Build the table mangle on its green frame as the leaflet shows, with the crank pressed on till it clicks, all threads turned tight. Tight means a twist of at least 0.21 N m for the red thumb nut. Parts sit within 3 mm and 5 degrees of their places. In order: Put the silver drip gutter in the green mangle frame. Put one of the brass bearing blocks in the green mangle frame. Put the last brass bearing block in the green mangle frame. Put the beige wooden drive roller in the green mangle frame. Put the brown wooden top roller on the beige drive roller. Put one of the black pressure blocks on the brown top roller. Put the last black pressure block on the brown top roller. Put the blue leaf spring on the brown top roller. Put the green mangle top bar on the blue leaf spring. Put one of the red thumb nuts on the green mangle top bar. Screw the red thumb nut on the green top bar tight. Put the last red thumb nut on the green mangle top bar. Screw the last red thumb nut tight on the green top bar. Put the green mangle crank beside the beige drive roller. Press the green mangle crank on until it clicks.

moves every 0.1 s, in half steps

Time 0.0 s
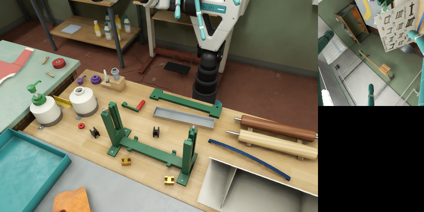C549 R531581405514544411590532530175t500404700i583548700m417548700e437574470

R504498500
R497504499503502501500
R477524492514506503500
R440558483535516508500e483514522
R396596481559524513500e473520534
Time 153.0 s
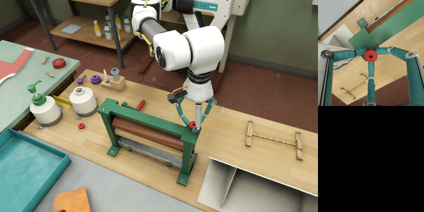C549 R520642351500600500512500599023t500482699i516509699m484510699e484586432

R504498500500658500500
R504498500500658500500
R504498500500658500500
R504498500500658500500
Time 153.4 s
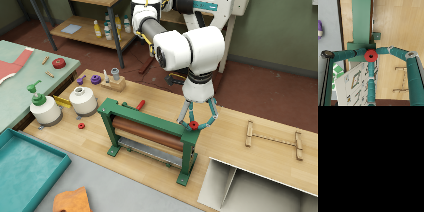C549 R520642351500600500585500552023t500482699i516509699m485510699e485586432

R504498500499658498500
R504496500499656498500
R503496501500656500500i480491493m517486493
R503496501500648500500
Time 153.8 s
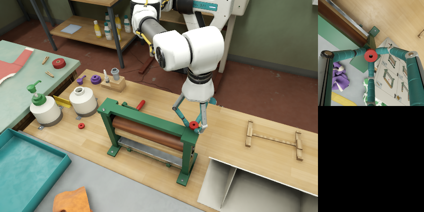C549 R520642351500600500594500467023t500482699i516509699m485510699e484586432

R504498500500608500500
R503498501500560500500
hold
hold
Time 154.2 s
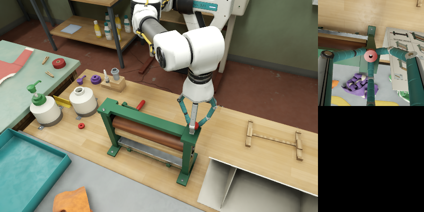C549 R521642351500600500569500427023t500482699i515509699m484509699e485586432

hold
hold
R503496501498452501500t500508498i491495497m509493497
R503496501498402501500t500499500i500500501m500500501
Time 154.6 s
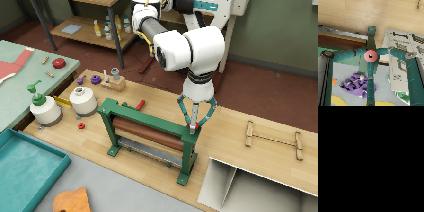C549 R521642351500600500577500436024t500481699i515510699m483508699e484586432

R503496501498362501500i501500500m500501500
R502496499500348500500t500499500i502500500m499501500
R503498501501344502500t500499500i502500499m499502499
R503498501501342502500t500498499i502500499m498502499
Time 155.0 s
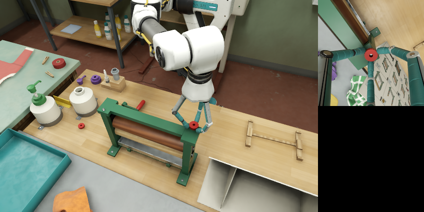C549 R520642351500600500599500515029t500479699i518511699m482510699e484586432

R503498503499342503500t500496500i503501500m497502500
R503498503500342500500t500498500i503501500
R503498503500342500500t500498500m498501500
R503498501500342500500t500499500
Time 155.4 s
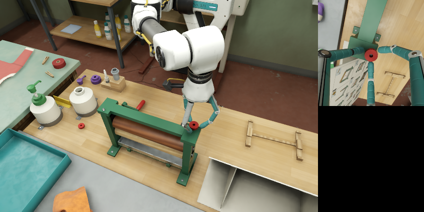C549 R520642351500600500549500587036t500476699i521512699m479512699e485586432

R503498501498344501500m499501500
R503498501498344501500i501500501
R503498503498344501500
R503498503501342502500t500499500
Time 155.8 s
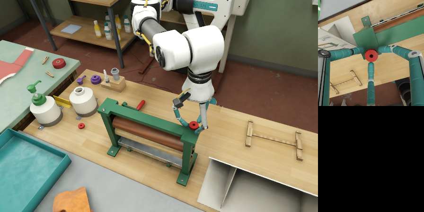C549 R520642351501600499474501596037t500475699i522513700m478513699e484586432

R503498503501342502500
R503498501500342500500
R503498501500344500500
R503500501498344501500
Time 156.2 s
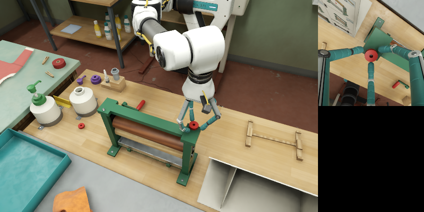C549 R520642351500600500404500529038t500474699i522512700m478513699e485587432

R503500501498344501500
R503498503498342501500t500502501i497499500m502499501
R501498504500342500500t500507501i495497500m504498501
R503500503501358502500t500504500i495497500m504497500
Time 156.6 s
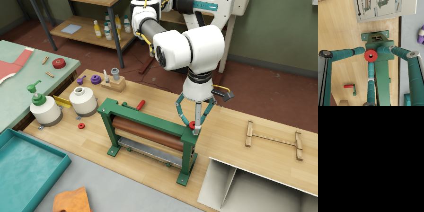C549 R520642351500600499418500443030t500479700i519511700m481511700e484587432

R503500501500438500500t500506500i495497500m505497500
R503500501500532500500t500505498i494497498m507496498
R503498501500602500500t500516495i482490493m520489493
R503500501500634500500t500525490i470483486m531482485
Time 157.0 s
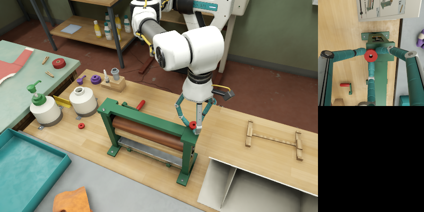C549 R520642351500600500411500455024t500482699i516508699m484510700e484587432

R503498501500642500500i469484486m530480485
R503498501500646500500i470485487m529480486
R503498501500646500500i469485486m529479486
R503498501500646500500i468485485m529479485
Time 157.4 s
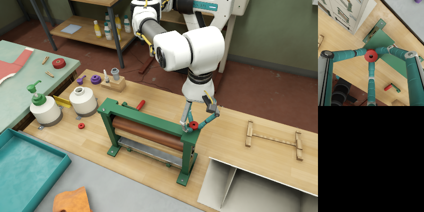C549 R520642351500600500406500535023t500483698i516508699m485510699e484587432

R503498501500646500500
R503498501500646500500
R503498503500646500500t500524491i468485485m531478484
R503498503500646500500
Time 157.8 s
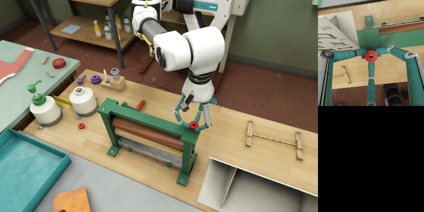C549 R520642351500600500463500593023t500483698i516508699m485510699e484587432

R503498503500646500500i467484485
R505496502500638500500
R504496500500600500500
R504498500500556500500
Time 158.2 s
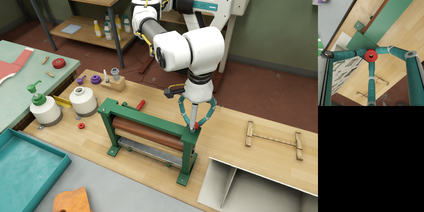C549 R520642351500600500532500595023t500483698i517507699m486511699e484586432

Ri466487485m529476484
hold
hold
Ri464488484m528475484
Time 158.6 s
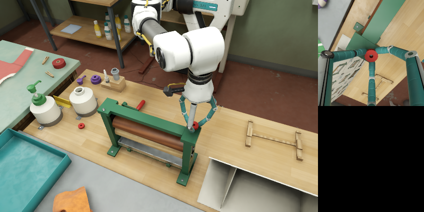C549 R520642351500600500536500593023t500483698i517508699m486511699e485586432

R503496503498506501500
R503496503498518501500t500524491i463488484m528474484
R503496503500528500500
R504496500500534500500
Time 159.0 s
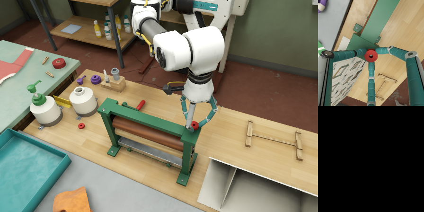C549 R520642351500600500543500590023t500483698i516508699m485510699e484586432

R504498500500536500500
R504496500500536500500
R503496503500536500500
R503496503500536500500
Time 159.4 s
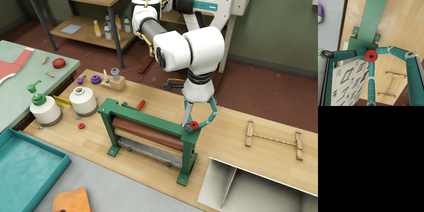C549 R520642351500600500560500580022t500483698i516508699m485510699e485586432

R503498503500532500500
Ri463489484m528474484
hold
hold
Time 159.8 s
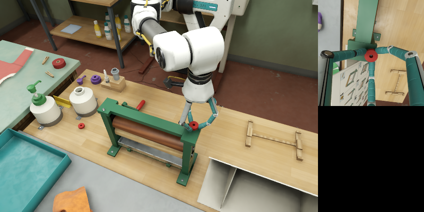C549 R520642351500600500570500571022t500483698i516508699m485510699e484586432

Ri462491484m528472484
hold
hold
R504496500498508501500
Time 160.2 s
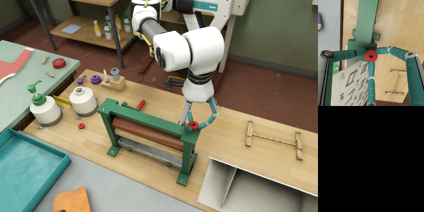C549 R520642351500600500570500571022t500483698i516508699m485510699e484586432

R504496500498516501500
R504496500500522500500
R503498501500522500500t501524491i462491484m527472484
R503498501500518500500
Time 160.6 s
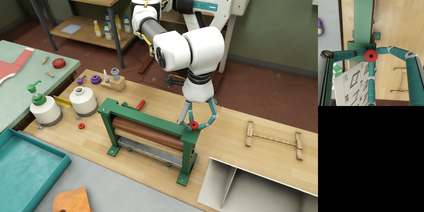C549 R520642351500600500576500565022t500483698i516508699m485510699e485586432

hold
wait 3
R505496502t500512496i481495493m515486493
R505494502t500499500i500500501m500500501
Ri501501500m499500500
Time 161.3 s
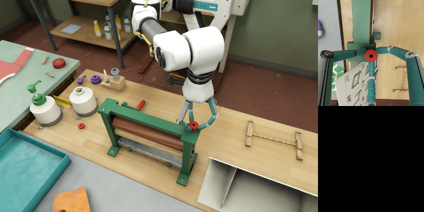C549 R520642351500600500579500561023t500482698i517508699m485511699e484586432

Rt500499500m498500500
Rt500499499i500502499m498500499
Rt500498500i501501500m498501500
R503498501t500493500i505504500m494503500
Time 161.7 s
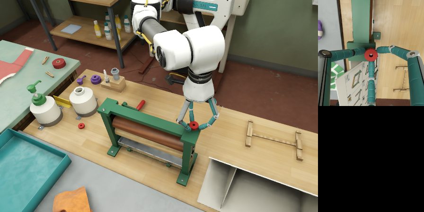C549 R521642351500600500579500561029t500479698i519510699m483512699e484586432

Rt500493501
Rt500496501m495501500
R501492502
R501482504
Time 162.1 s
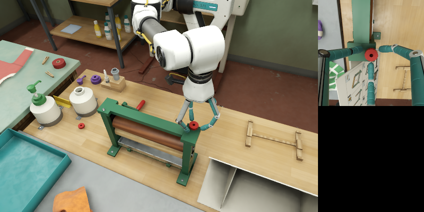C549 R520641351500600500579500561041t500473699i524513699m477513699e485586432

R492468507500498500500
R475458514
R445460525500496500500
R416472537500494500500
